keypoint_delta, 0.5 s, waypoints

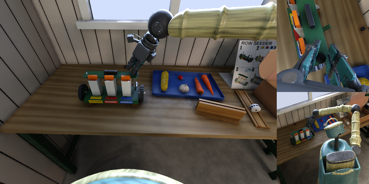R -24 305 514, -43 86 26, 53 0 85, 24. Base. Camera 496, 0 67 74, 100 0 0

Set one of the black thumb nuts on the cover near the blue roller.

R501504501494500489507500511 B500500500
